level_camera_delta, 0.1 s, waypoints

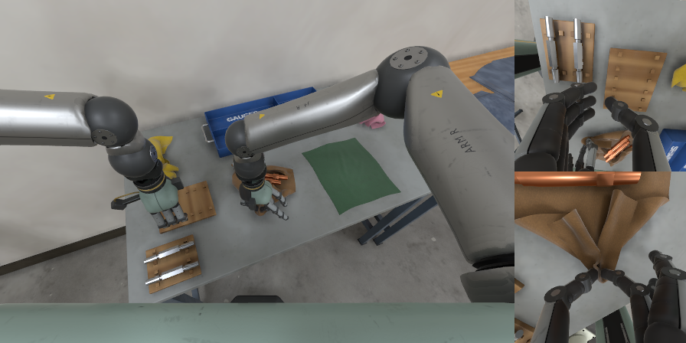R 8 631 307, 11 99 -1, 98 -11 -14, 1, tips 0 -11 144, 23 77 145, 0 7 144, -23 84 143. L -222 541 250, 1 100 -1, -36 1 93, 12, tips 0 16 145, 23 -14 146, 0 -14 147, -23 -14 147. Base. Head 0 54. Camera 671, 0 81 58, 100 0 0

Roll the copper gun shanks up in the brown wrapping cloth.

R500503496500500500499t500512495i500500500m500484492r500505496 L500500500500500500499t500500500i500500500m500500500r500500500 B500500500 E499500
